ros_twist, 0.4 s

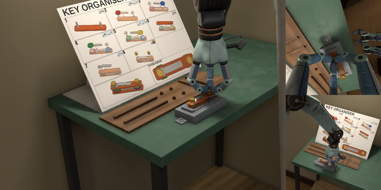R 413 -294 44, 1 -1 -100, -59 81 -1, 8, tips 0 -12 132, 10 6 132, -11 6 132. Base. Camera -171 484 495, 67 -61 -43, -70 -71 -6

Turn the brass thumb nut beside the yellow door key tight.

twist: {linear: {x: 0.000, y: 0.000, z: 0.001}, angular: {x: 0.03, y: -0.02, z: -2.02}}
gripper: {position: 0.000}
thumb: {thumb_x: 0.000, thumb_y: 0.000, thumb_z: 0.000}
index: {index_x: 0.000, index_y: 0.000, index_z: 0.000}
middle: {middle_x: 0.000, middle_y: -0.003, middle_z: 0.000}
cmd_vel: {linear: {x: 0.000, y: 0.000}, angular: {z: 0.000}}
